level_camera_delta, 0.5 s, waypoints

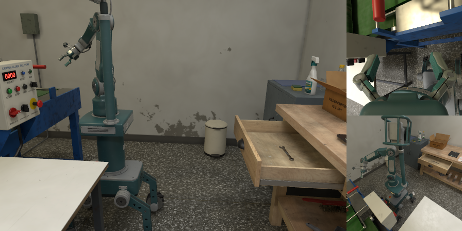R -712 176 1677, -69 64 -34, 8 54 84, 70. Base. Camera 581, 0 30 95, 100 -1 0

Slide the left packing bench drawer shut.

R501500501500500500500 B409518379
